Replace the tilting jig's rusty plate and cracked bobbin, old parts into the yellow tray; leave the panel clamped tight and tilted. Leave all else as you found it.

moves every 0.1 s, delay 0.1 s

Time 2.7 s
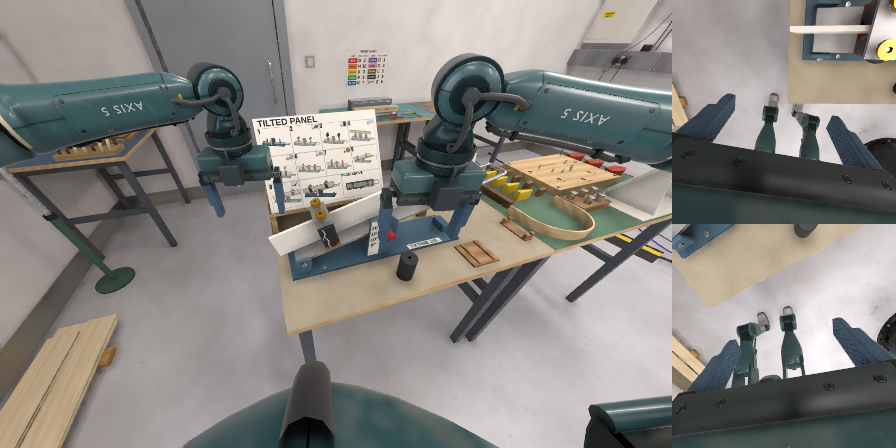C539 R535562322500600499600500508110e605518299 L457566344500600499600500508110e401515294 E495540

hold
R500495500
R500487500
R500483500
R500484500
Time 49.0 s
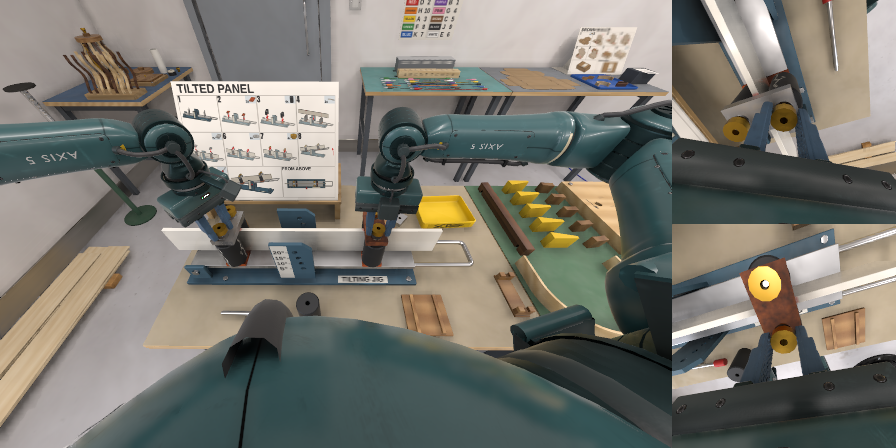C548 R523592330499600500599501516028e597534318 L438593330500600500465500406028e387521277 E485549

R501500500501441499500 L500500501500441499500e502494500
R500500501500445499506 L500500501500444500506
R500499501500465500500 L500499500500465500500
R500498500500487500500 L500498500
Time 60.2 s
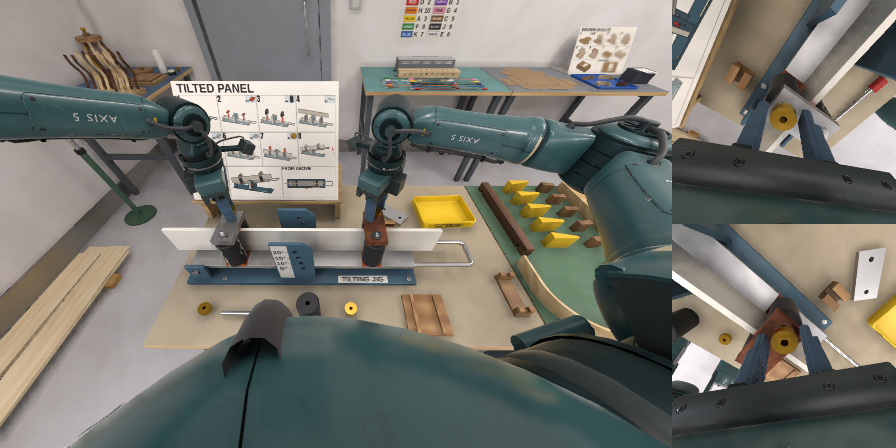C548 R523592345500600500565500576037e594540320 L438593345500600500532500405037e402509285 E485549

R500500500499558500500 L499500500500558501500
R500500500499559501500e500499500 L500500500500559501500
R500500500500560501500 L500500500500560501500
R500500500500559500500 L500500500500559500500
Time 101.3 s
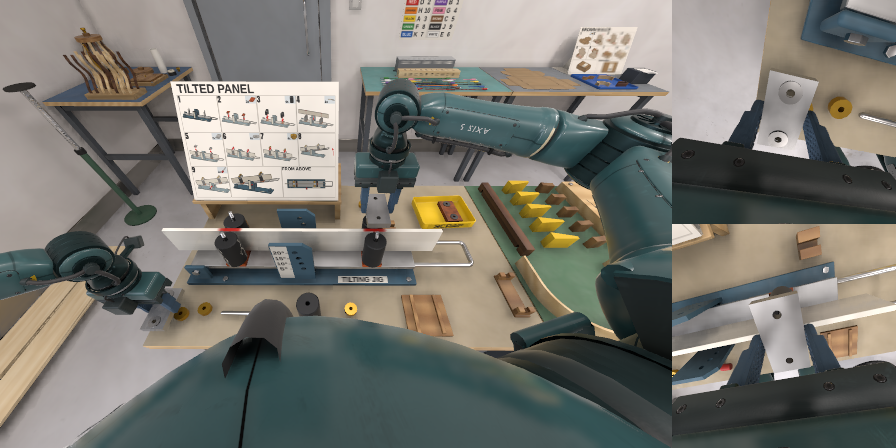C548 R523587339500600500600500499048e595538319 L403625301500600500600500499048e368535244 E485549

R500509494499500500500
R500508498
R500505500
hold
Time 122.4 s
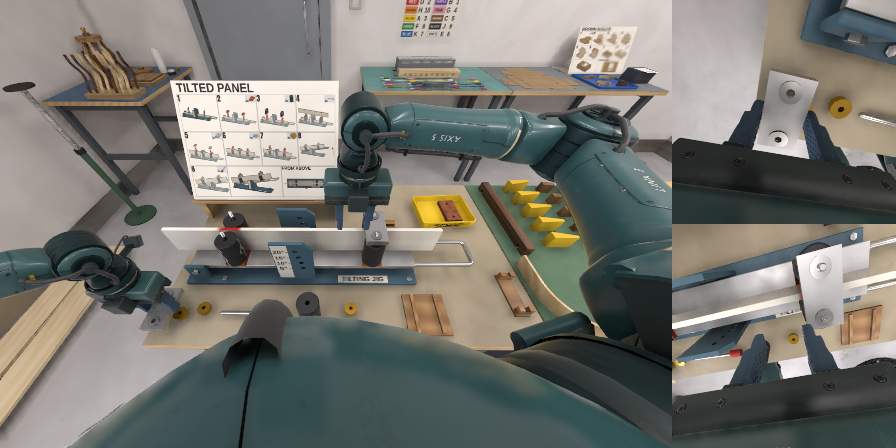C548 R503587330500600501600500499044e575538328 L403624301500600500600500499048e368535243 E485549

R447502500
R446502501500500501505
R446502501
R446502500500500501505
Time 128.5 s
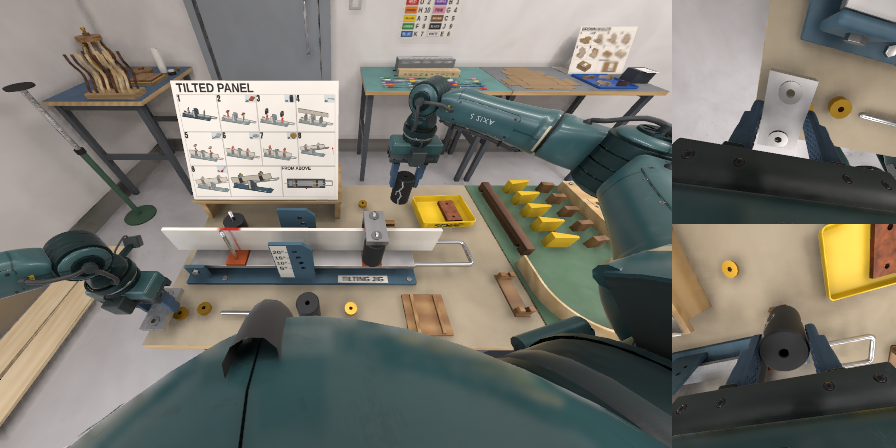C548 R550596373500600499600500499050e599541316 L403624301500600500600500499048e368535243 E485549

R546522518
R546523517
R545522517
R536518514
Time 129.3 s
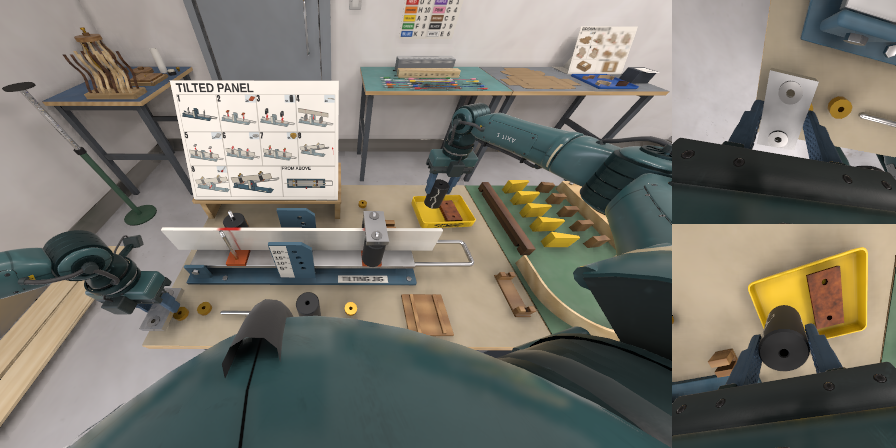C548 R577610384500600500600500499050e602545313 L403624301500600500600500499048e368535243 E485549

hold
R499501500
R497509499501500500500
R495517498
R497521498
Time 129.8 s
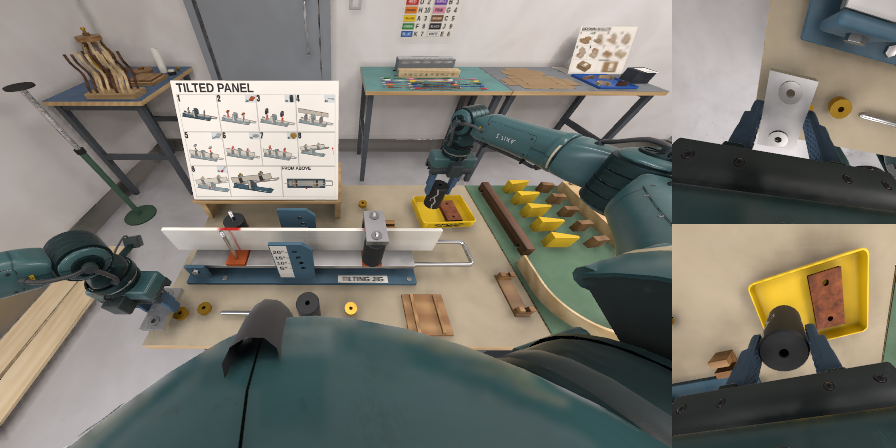C548 R577612383500600500600500499050e602546313 L403624301500600500600500499048e368535243 E485549

R499521500
R500517500
R500511500
R500505500
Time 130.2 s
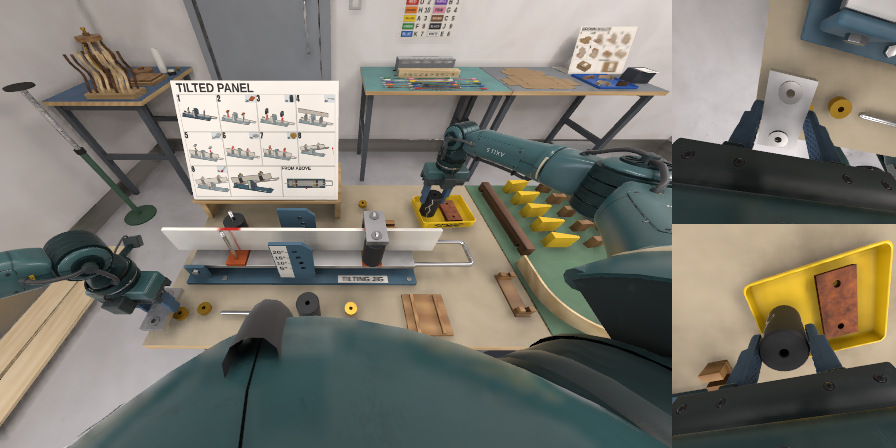C548 R576621383500600501600500499050e600549314 L403624301500600500600500499048e368535243 E485549

hold
hold
R500501500500500500514
hold
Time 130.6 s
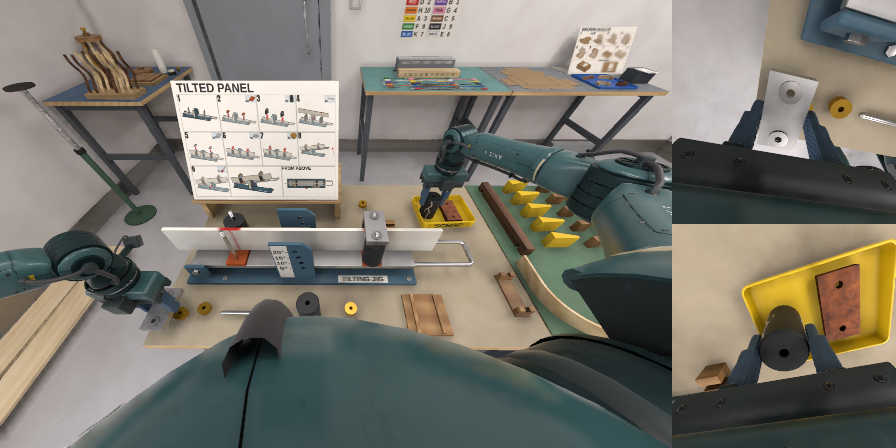C548 R576621383500600500600500499050e600549314 L403624301500600500600500499048e368535243 E485549

hold
hold
R500493500
R500479500
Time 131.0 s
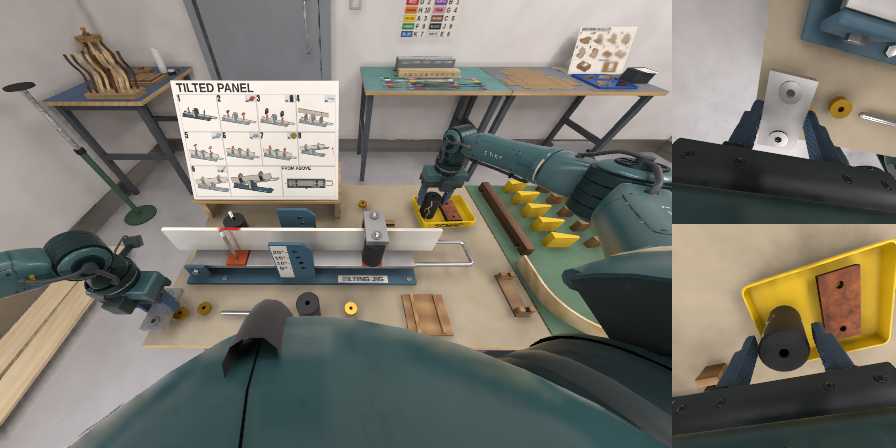C548 R576621383500600500600500499064e600549314 L403624301500600500600500499048e368535243 E485549

R499469498
R496467495
R488471489
R478475481
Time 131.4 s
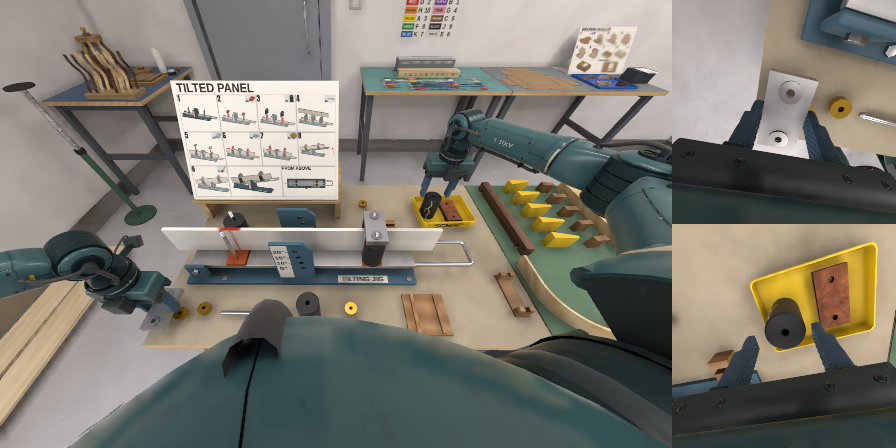C548 R574609382500600501600500499064e604544312 L403624301500600500600500499048e368535243 E485549

R470479473
R467479469e508490494
R464478467500500500503
R463477466
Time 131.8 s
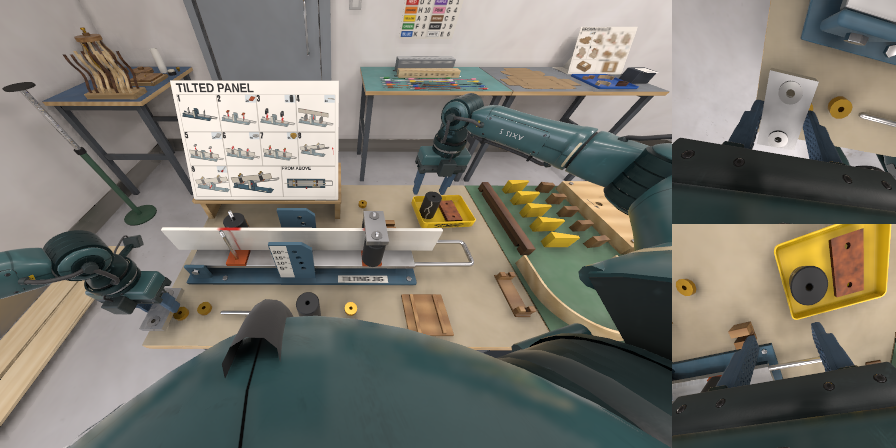C548 R561599370500600501600500499064e607540310 L403624301500600500600500499048e368535243 E485549

R463479466
R462482465499500501500
R460486464
R459489464
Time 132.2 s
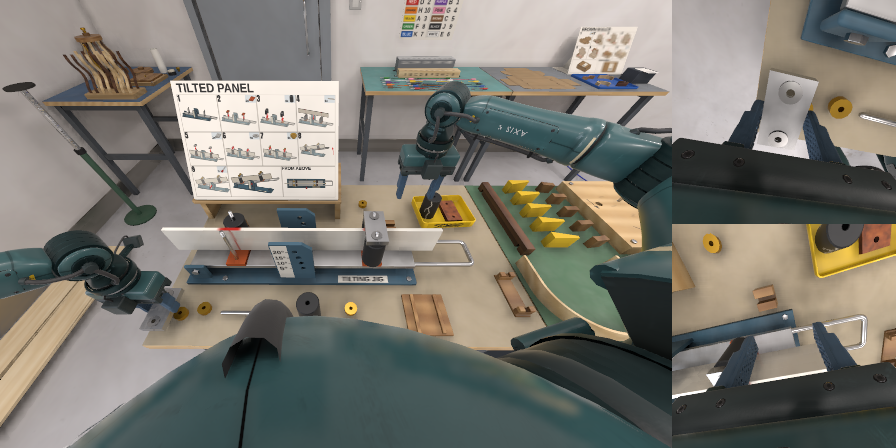C548 R545590355500600501600500499067e605539311 L403624301500600500600500499048e368535243 E485549

R459493464
R459497463
R460500463e478500516
R460501463e472499518
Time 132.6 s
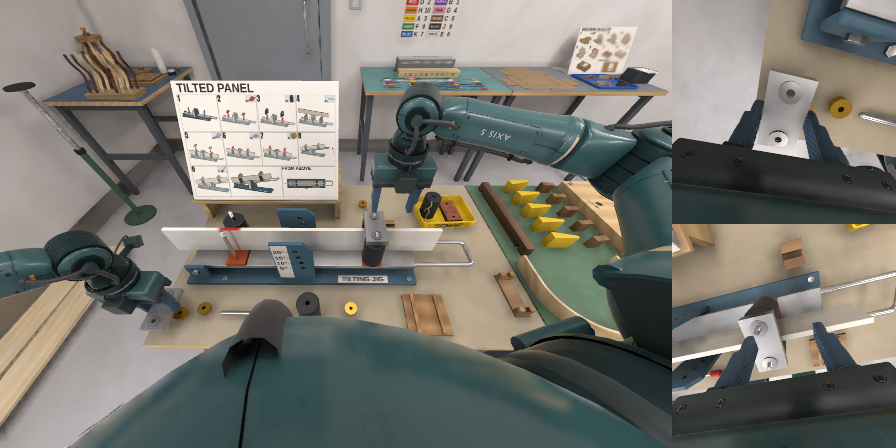C548 R527588339500600501600500499067e597539318 L403624301500600500600500499048e368535243 E485549

R460500463499500500500e468500519
R459500462
R459502463499500501500
R460506464
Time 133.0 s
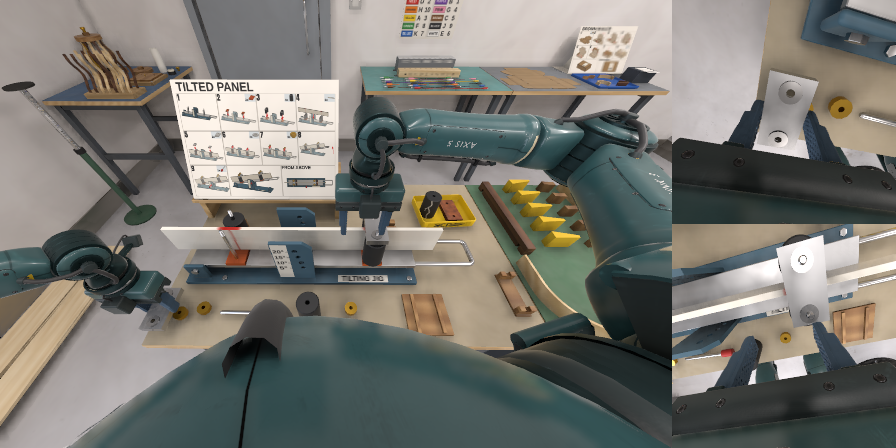C548 R509587323501600501600499499067e581539326 L403624301500600500600500499048e368534243 E485549

R462513465
R464522467
R469531471
R474539477
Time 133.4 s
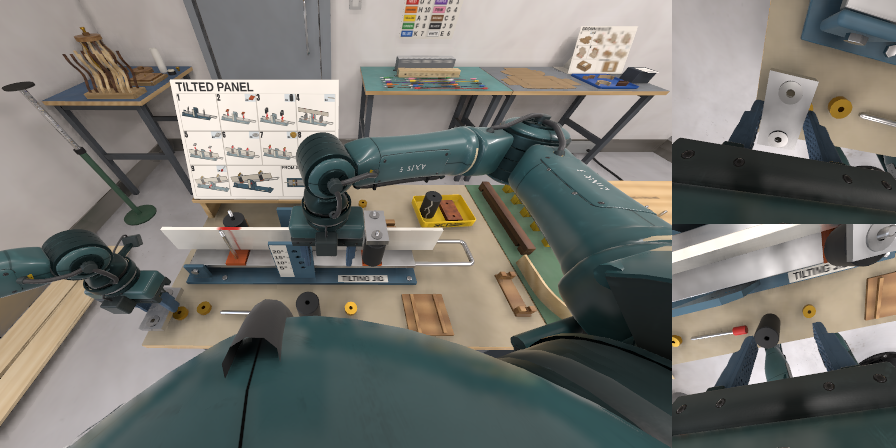C548 R493595308500600501600500499067e563545330 L403624301500600500600500499048e368534243 E485549

R480538482
R485529487
R491518492
R496508497
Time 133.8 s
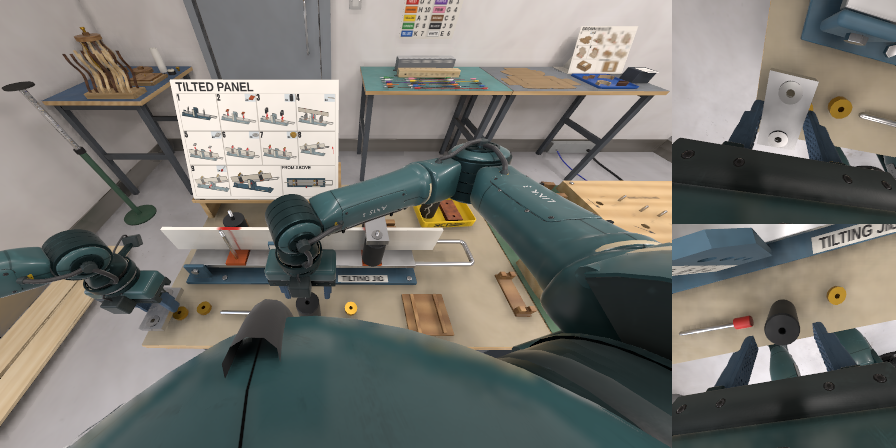C548 R485609301500600501600500499067e554553329 L403624301500600500600500499048e368534243 E485549

R500502499
hold
hold
hold
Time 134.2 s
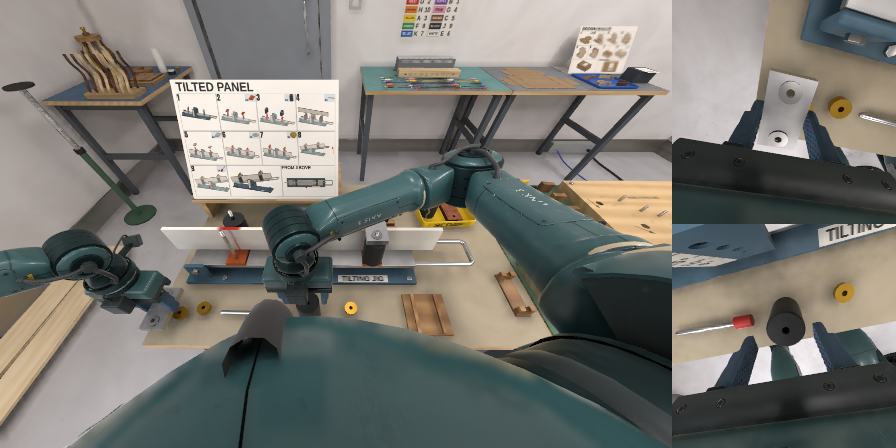C548 R484610300500600501600500499067e554553329 L403624301500600500600500499048e368534243 E485549

R501507500
R502515500
R502519501
R501519500
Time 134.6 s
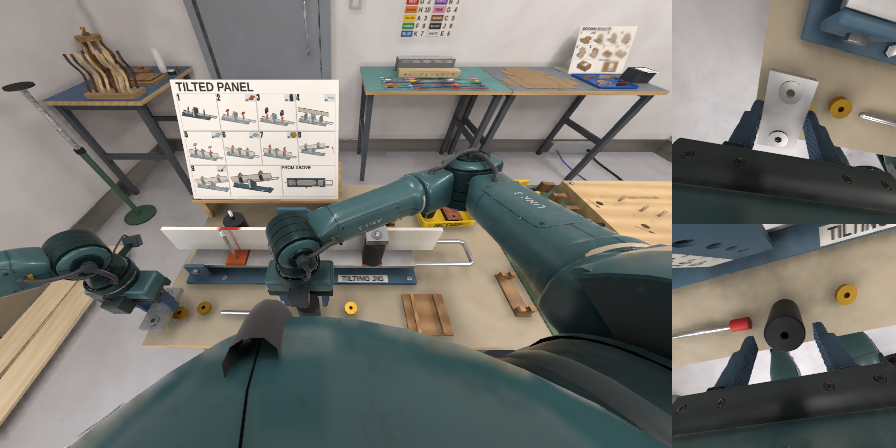C548 R485615300500600500600500499067e555556328 L403624301500600500600500499048e368534243 E485549

R501517500
R500514500
R500508500
hold
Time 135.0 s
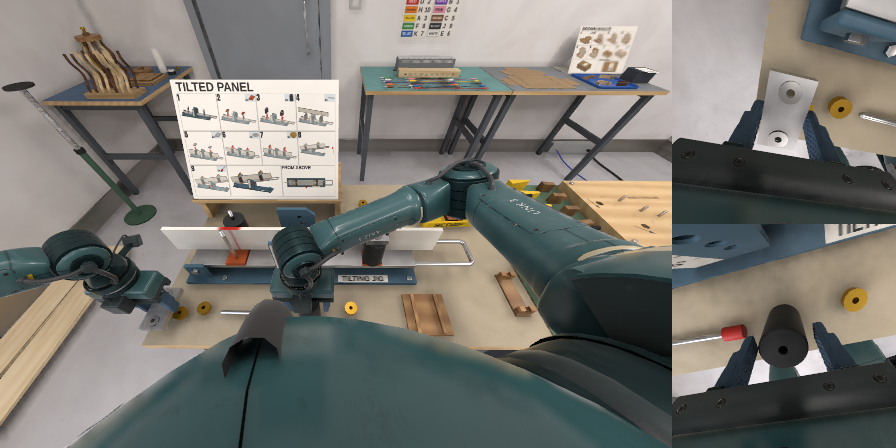C548 R485621300500600500600500499067e555559327 L403624301500600500600500499048e368534243 E485549

hold
R500500500500500500463
hold
hold
hold
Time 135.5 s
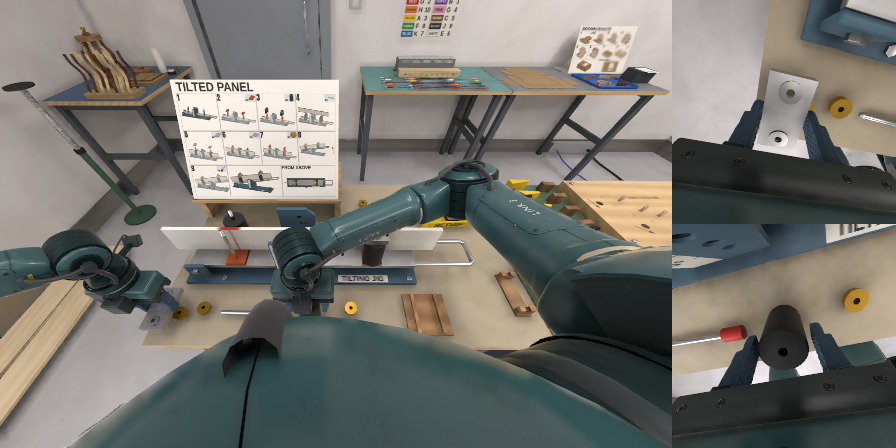C548 R485621300500600500600500499051e555559327 L403624301500600500600500499048e368534243 E485549

hold
hold
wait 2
R500487500
R500472500500501500500
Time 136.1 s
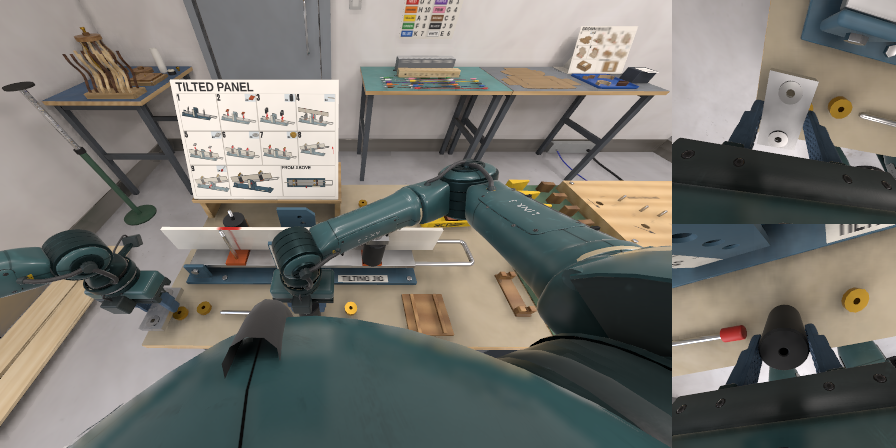C548 R485621300500600500600500499049e555558327 L403624301500600500600500499048e368534243 E485549

R500459500
R500452501500502500500
R496449504500503500500
R490451509500503500500
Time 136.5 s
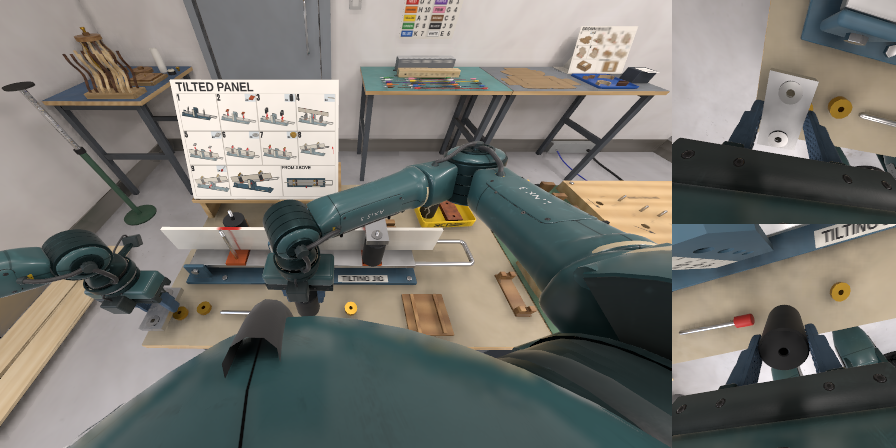C548 R485602301500600501600500497049e554548330 L403624301500600500600500499048e368534243 E485549

R480458516500503500500
R473465523500503500500
R468470527500504500500
R466474530500504500500
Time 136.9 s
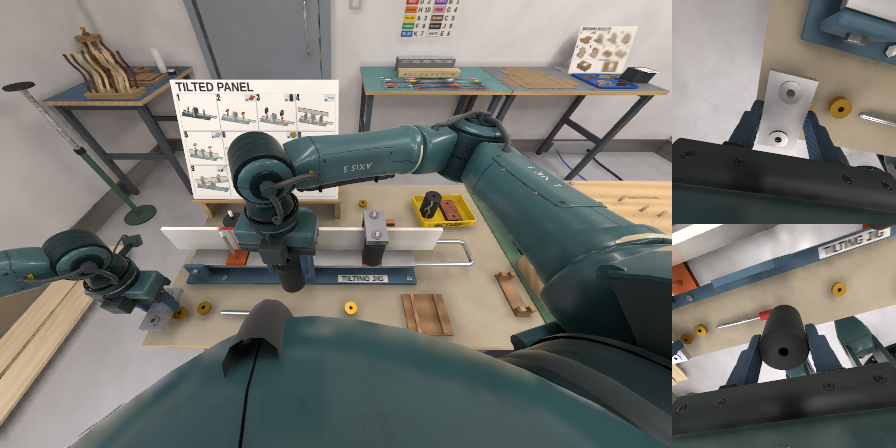C548 R476585309500600500600500492049e545539330 L403624301500600500600500499048e368534243 E485549

R464479531500504500500
R463484532500504500500
R462488533501503501500
R461491534501503501500
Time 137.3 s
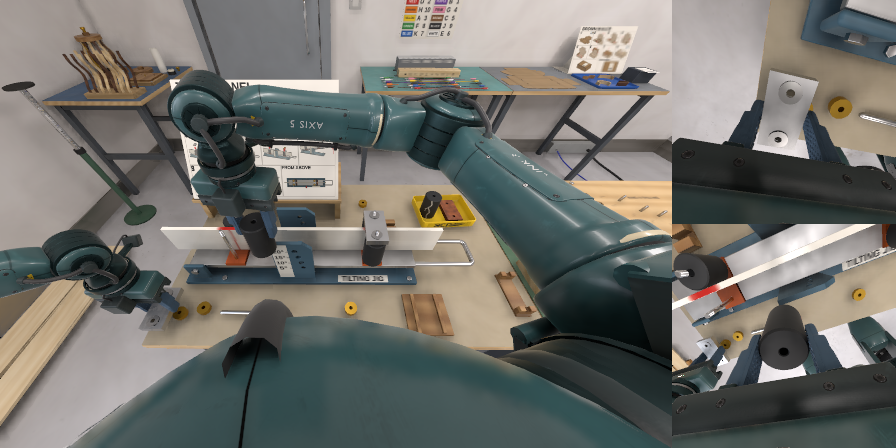C548 R460577322501600499599499486049e532533328 L403624301500600500600500499048e368534243 E485549

R461494534501504501500
R463497533501504500500
R470499527
R480500518502502501500
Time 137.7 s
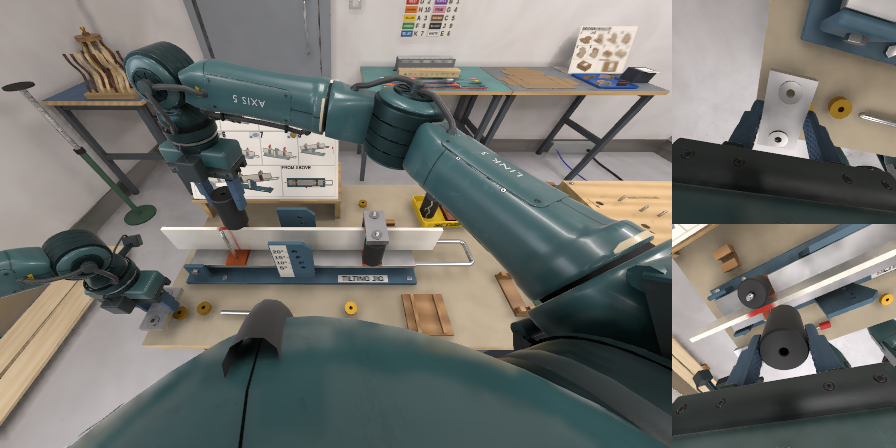C548 R444574336501600499598499481049e514529320 L403624301500600500600500499048e368534243 E485549

R490500511
R497500505
hold
hold
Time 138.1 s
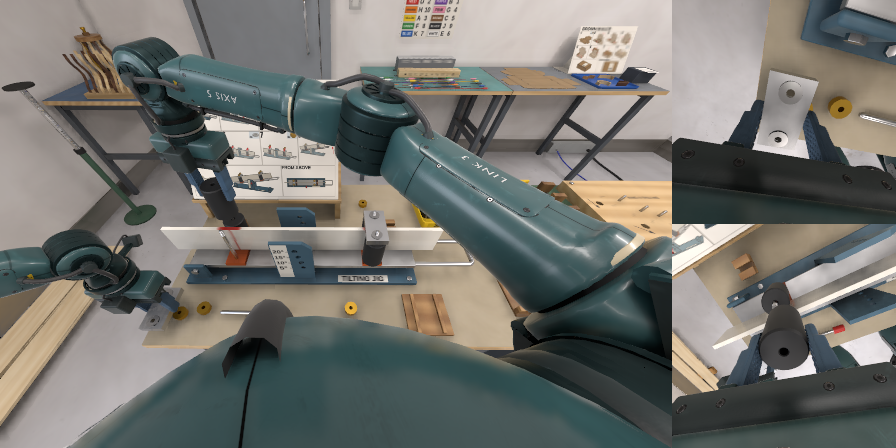C548 R440574340500600501598501479049e511529318 L403624301500600500600500499048e368534243 E485549

R499501491500495499500
R497502483500491499500
R496503480501489500500
R497503481500489500500
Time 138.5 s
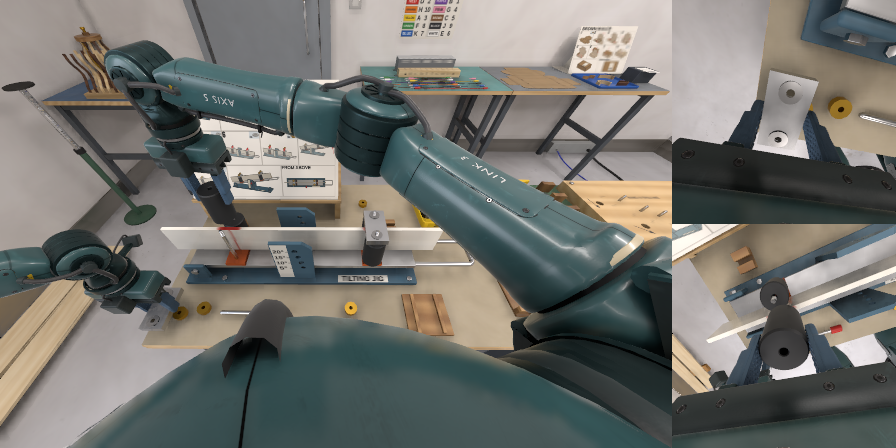C548 R439575336500600501599500488049e511529318 L403624301500600500600500499048e368534243 E485549

R498505486500492500500
R498506491500495500500
R499507496
R500507498500499500500
